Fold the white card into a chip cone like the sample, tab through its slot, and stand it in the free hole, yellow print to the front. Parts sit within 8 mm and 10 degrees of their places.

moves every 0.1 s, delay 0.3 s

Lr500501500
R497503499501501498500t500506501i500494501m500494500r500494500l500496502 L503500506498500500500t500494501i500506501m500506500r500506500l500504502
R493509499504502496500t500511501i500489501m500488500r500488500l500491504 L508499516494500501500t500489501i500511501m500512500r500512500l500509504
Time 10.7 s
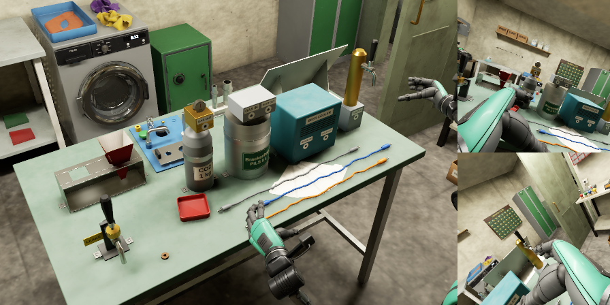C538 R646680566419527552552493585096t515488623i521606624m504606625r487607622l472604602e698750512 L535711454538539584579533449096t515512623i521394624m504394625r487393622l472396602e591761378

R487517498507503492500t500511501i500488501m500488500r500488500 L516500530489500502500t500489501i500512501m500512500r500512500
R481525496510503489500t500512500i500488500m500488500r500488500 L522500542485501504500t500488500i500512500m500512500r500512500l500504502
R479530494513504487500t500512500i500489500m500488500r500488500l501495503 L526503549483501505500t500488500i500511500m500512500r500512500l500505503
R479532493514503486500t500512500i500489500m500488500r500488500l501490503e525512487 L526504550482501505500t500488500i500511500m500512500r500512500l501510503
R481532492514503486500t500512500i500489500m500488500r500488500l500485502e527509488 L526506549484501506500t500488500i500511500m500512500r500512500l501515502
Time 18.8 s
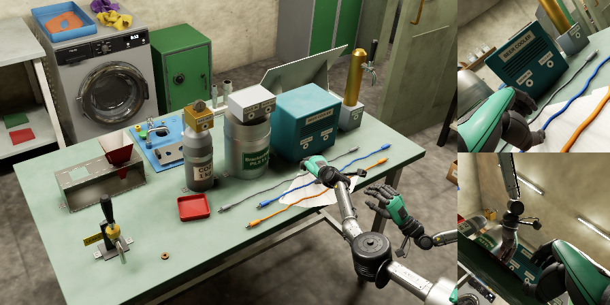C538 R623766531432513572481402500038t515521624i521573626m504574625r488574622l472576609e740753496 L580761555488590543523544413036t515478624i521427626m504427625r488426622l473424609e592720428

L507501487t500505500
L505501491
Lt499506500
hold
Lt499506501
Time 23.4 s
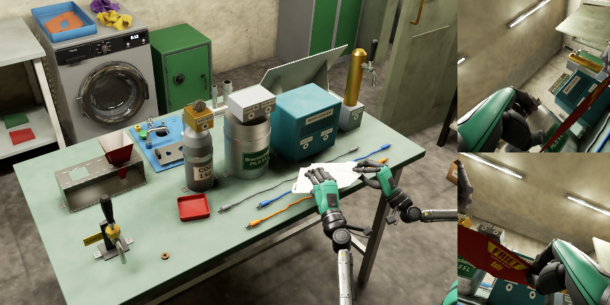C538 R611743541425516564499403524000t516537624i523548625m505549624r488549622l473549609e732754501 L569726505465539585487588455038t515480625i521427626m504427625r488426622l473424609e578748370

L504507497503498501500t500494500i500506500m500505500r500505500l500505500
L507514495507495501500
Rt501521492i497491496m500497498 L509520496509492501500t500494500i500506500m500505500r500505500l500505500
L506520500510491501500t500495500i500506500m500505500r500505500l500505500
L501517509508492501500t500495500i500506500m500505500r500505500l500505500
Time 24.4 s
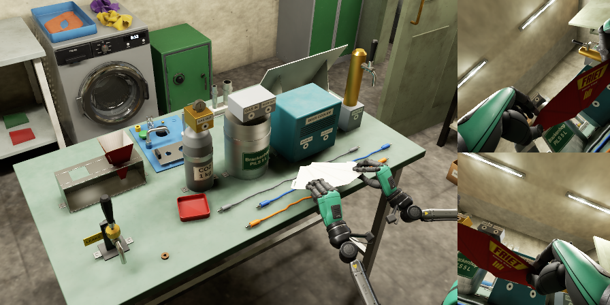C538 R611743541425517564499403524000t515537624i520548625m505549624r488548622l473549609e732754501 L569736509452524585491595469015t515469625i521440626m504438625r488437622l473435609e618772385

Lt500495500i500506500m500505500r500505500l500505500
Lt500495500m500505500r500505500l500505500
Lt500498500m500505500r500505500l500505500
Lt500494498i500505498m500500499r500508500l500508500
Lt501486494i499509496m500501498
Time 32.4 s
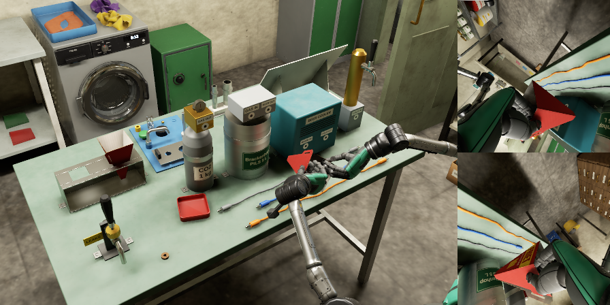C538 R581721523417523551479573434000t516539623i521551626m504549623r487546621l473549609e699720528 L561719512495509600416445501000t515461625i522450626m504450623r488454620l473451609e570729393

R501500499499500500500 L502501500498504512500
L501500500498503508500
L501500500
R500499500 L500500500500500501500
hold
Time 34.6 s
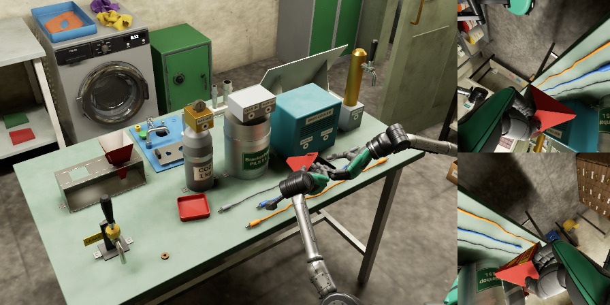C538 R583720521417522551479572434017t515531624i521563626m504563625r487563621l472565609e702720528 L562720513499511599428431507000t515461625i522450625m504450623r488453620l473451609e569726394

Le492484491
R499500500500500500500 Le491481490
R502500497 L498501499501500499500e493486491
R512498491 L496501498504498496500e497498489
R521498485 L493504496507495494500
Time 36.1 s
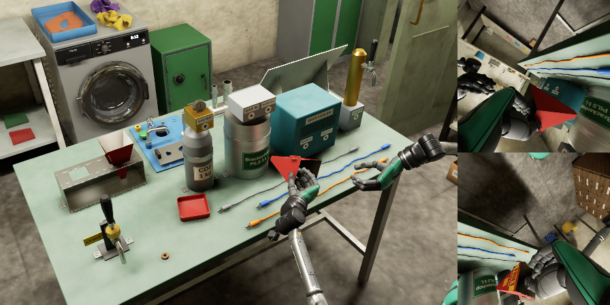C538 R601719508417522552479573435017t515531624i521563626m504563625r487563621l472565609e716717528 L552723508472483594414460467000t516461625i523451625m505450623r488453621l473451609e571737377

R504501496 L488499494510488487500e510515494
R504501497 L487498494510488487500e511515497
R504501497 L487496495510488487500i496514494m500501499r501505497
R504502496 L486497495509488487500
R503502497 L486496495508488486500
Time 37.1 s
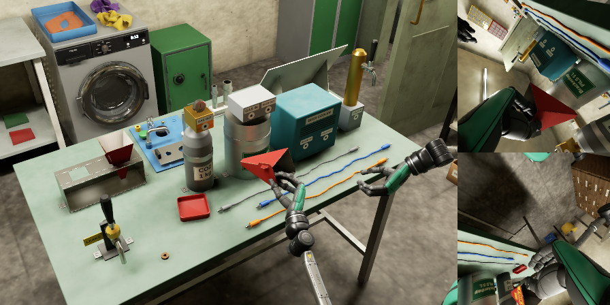C538 R605721505418522552479573435017t515531624i521563626m504563625r487563621l472565609e719717527 L536721502427479565432516429000t516462625i524451625m505450623r488453620l473451609e578749374

R502501499 L484490494505488485500
R502500499 L483490493504487485500
R501500499 L483489493503488484500
R501500499 L482488493503488484500
L482487493502488484500
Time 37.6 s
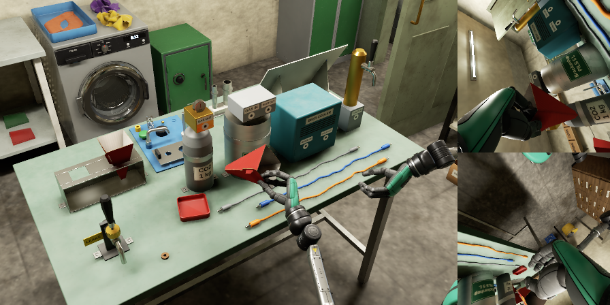C538 R606722504418523552479573435017t515531624i521563626m504563625r487563621l472565609e720717527 L527717498412495547455539419000t516462625i524451625m505450623r488453620l473451609e573742374

L481486493502488483500
L480485493501489483500
L480485493500489483500
L479483492500489483500
L479483492499490483500
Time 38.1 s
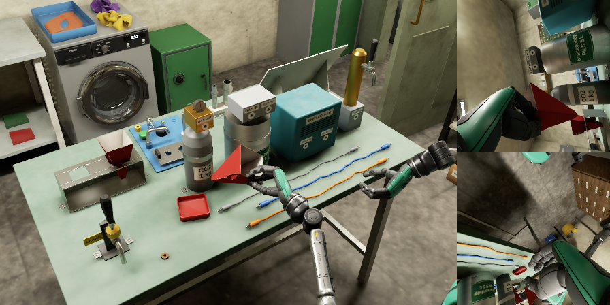C538 R606722504418522552479573435017t515531624i521563626m504563625r487563621l472565609e720717527 L518712494406520527486551415000t516462625i524451625m505450623r488453620l473451609e569735378

L478483491499491482500t501478491
L478482491498491482500
L477482491498491482500
L478483492497492482500
L478484491496493483500
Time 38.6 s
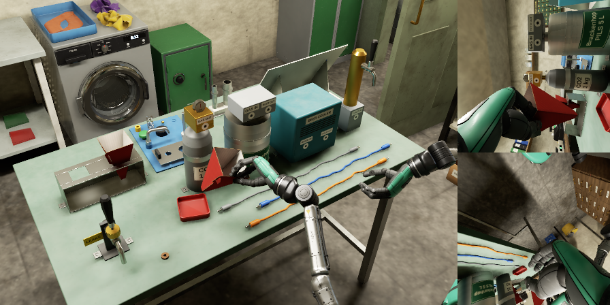C538 R606722504418522552479573435017t515531624i521563626m504563625r487563621l472565609e720717527 L507705489413548511517550415000t516462625i524451625m505450623r488453620l473451609e566725386

L480487492496494484500
L484494493497495487500
L490500495498497492500
L495501497499499496500
hold
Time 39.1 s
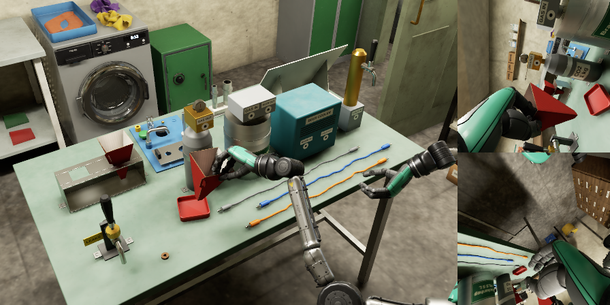C538 R606722504418522552479573435017t515531624i521563626m504563625r487563621l472565609e720717527 L497699484431572497541536416000t516462625i524451625m505450623r488453620l473451609e566712396

L500499500
hold
hold
hold
hold
B502501500
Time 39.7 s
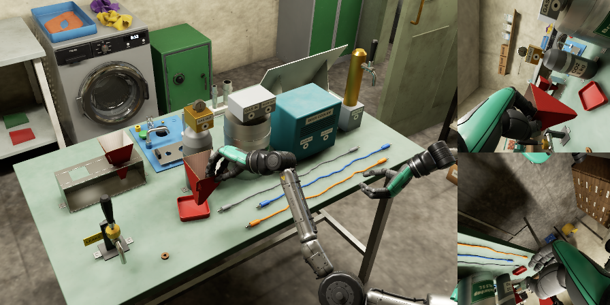C538 R606722504418522552479573435017t515531624i521563626m504563625r487563621l472565609e720717527 L495700483435576495544532416000t516462625i524451625m505450623r488453620l473451609e566711397

B506504499
B511506499
B515509498
B518511498
B522513497
B525514497
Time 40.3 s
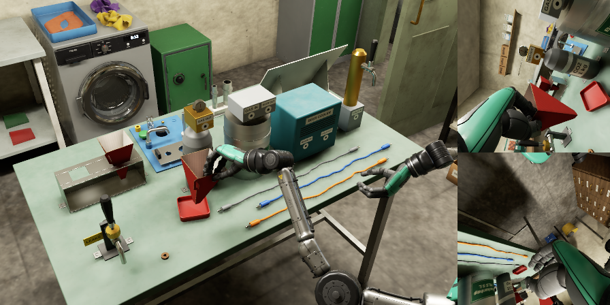C538 R603722505418522552479573435017t515531624i521563626m504563625r487563621l472565609e716717528 L491699484435576496543532416000t516462625i524451625m505450623r488453620l473451609e562711398

B529516496
B532519496
B535520495
B537522495
B539523495
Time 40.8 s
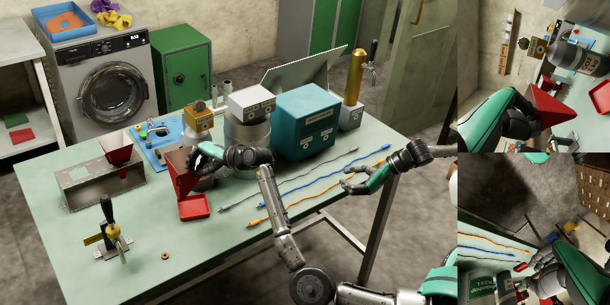C538 R589722508418522553478573436017t515531624i521563626m504563625r487563621l472565609e702717530 L477699489435576496542532415000t516462625i524451625m505450623r488453620l473451609e547711402

B541524495
B542524495
B543525495
B544525494
B544525494
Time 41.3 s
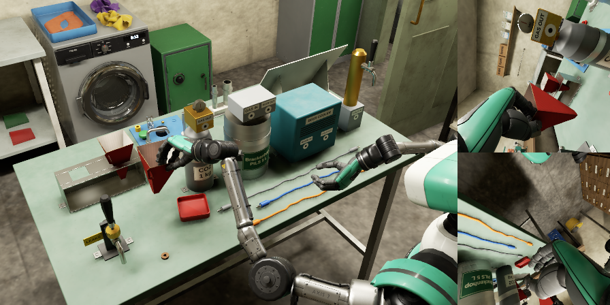C538 R568722514419522555477573436017t515531624i521563626m504563625r487563621l472565609e682717533 L456699497435576498541532415000t516462625i524451625m505450623r488453620l473451609e524711408

B544525494
B543526495
B543525495
B541524495
B540523495
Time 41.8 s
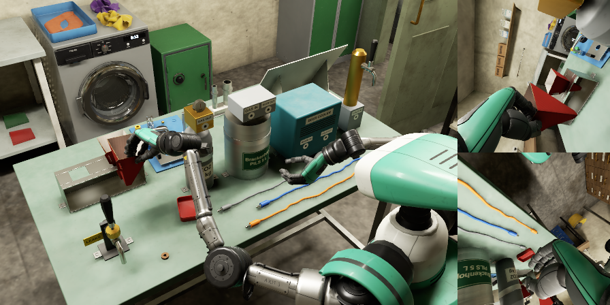C538 R547722520420523556476573436017t515531624i521563626m504563625r487563621l472565609e664717537 L435700505435576499539532414000t516462625i524451625m505450623r488453620l473451609e504711414

B538522495
B536521495
B533519496
B530517496
B526515497
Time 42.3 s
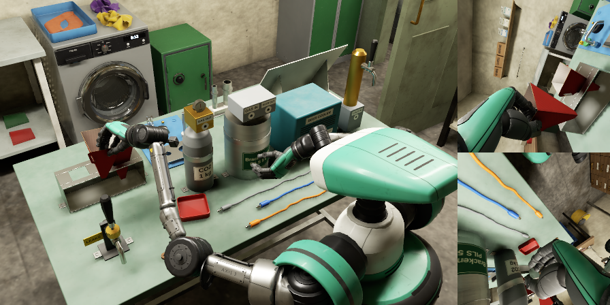C538 R524722527422523558475573437017t515531624i521563626m504563625r487563621l472565609e639717542 L411700514435576500538532413000t516462625i524451625m505450623r488453620l473451609e476711423

B523514497
B519512497
B516509498
B512507499
B508505499
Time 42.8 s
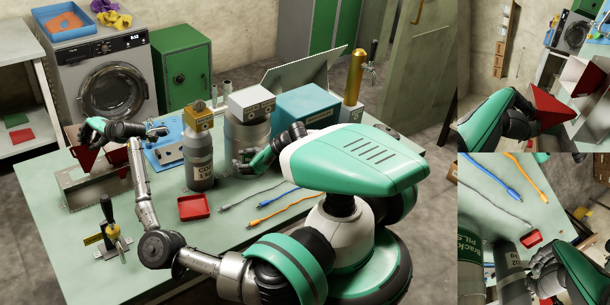C538 R510722531422523559474573437017t515531624i521563626m504563625r487563621l472565609e625717545 L397700520435576501537532413000t516462625i524451625m505450623r488453620l473451609e462711428

hold
hold
hold
hold
hold
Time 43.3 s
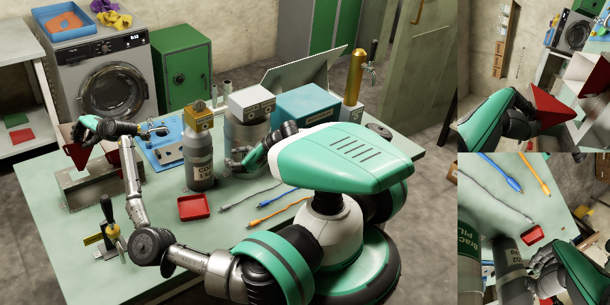C538 R506722532422523559474573437017t515531624i521563626m504563625r487563621l472565609e622717546 L394700521435576501536532413000t516462625i524451625m505450623r488453620l473451609e458711429

hold
hold
hold
L494504504498498496500
L487511508496496492500
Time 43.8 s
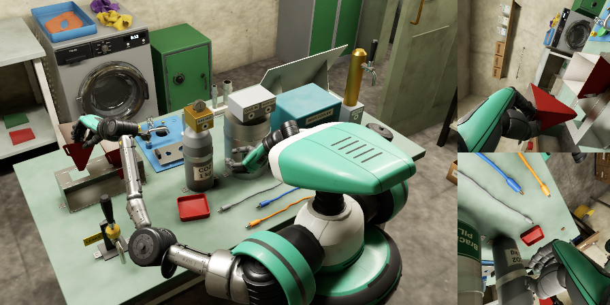C538 R507722532422523559474573437017t515531624i521563626m504563625r487563621l472565609e622717546 L394700521435576501536532413000t516462625i524451625m505450623r488453620l473451609e458711429

L483523511495494490500
L484532511495494491500
L488536508496496493500
L492533504498498496500
L495529502499499498500
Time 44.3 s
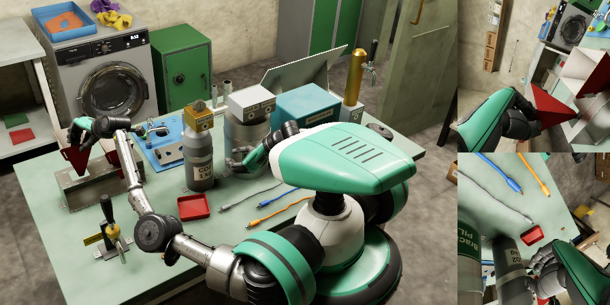C538 R507722532422522559474573437017t515531624i521563626m504563625r487563621l472565609e622717546 L389706524444582493545523414000t516462625i524451625m505450623r488453620l473451609e461706436

L497524501500499499500
L500517501
L500512500
L500506500500500500500
hold
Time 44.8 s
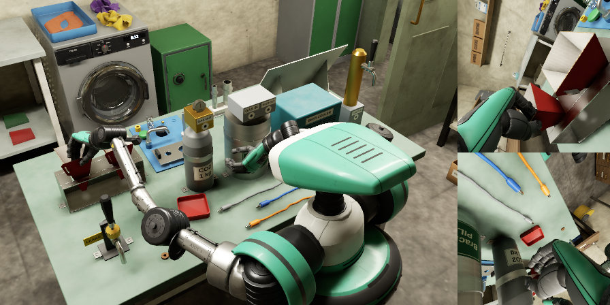C538 R507722532422522559474573437017t515531624i521563626m504563625r487563621l472565609e622717546 L386722526449585489549518415000t516462625i524451625m505450623r488453620l473451609e464707441

hold
Lt502477490r501504498
hold
L500501500t501488496i497507497m499500500r500502499
Lt499500500i500499500m500501500r499500500
Lt500501500m500499500r500499500l500499500
Lt500501500i501498501m501498500r500498500l500498500
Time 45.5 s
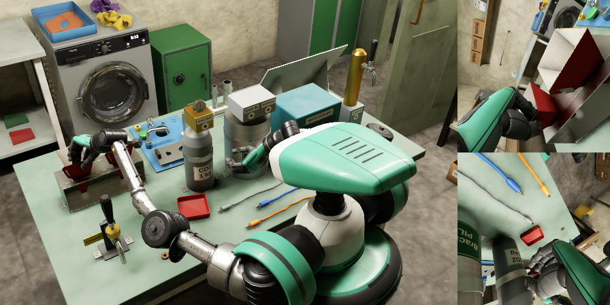C538 R507722532422522559474573437017t515531624i521563626m504563625r487563621l472565609e622717546 L386723526449585489549518415000t516462625i523451625m505450622r488453620l473451609e464708441

Lt500501499i501497501m500496500r500497500l500497500
Lt500501499i501495501m500496500r500497500l500496500
Lt500507500i500486500m500490502r500493500l500490500
Lt500507500i499483499m500491502r500492500l500487500
Lt500503500i499488500m499494502r500491501l500490500
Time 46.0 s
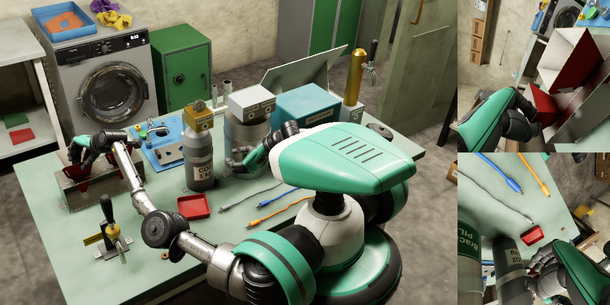C538 R507722532422522559474573437017t515531624i521563626m504563625r487563621l472565609e622717546 L386724526449585489549518415002t516466624i523450626m505447622r488450620l473448609e464708441

Lt500499500i498497500m499498501r500492501
L502496500m499499501r500495501l500498500
L504492500
L508486500
L512481499
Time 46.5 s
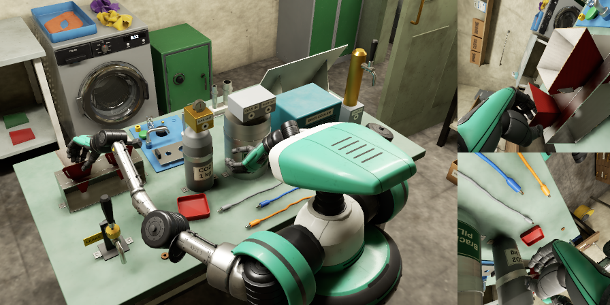C538 R507722532422522559474573437017t515531624i521563626m504563625r487563621l472565609e622717546 L386723526449585489549518415018t516470625i521436626m504438625r488438621l473435609e464708441

L516474497
L520469493
L522467488
L524467482
L522471478
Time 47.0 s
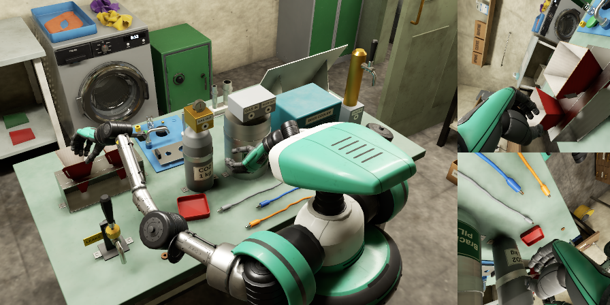C538 R507722532422522559474573437017t515531624i521563626m504563625r487563621l472565609e622717546 L393713525449585489549518415017t516470625i521437626m504438625r488437621l473435609e463707439

L518478478e490499484
L512487484
L505494492
hold
L500500500
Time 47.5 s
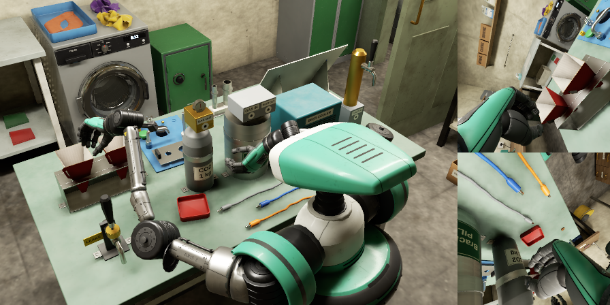C538 R507722532422522559474573437017t515531624i521563626m504563625r487563621l472565609e622717546 L403700515449585489549519415017t516470625i521437626m504438625r488437621l473435609e458708431

hold
hold
hold
hold
hold
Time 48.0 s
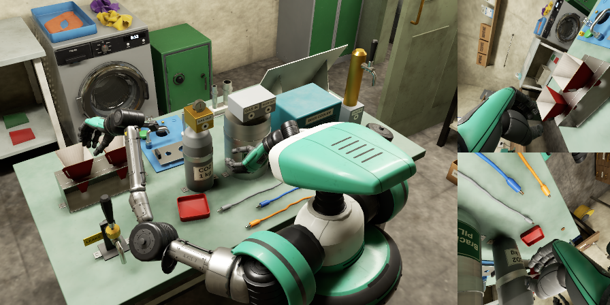C538 R507722532422522559474573437017t515531624i521563626m504563625r487563621l472565609e622717546 L403700515449585489549518415017t516470625i521437626m504438625r488437621l473435609e458708431

hold
hold
hold
hold
hold
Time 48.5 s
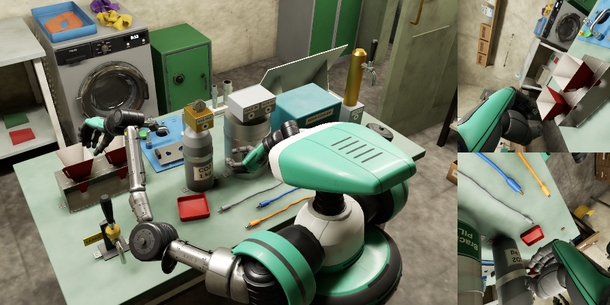C538 R507722532422522559474573437017t515531624i521563626m504563625r487563621l472565609e622717546 L403700515449585489549518415017t516470625i521437626m504438625r488437621l473435609e458708431

done
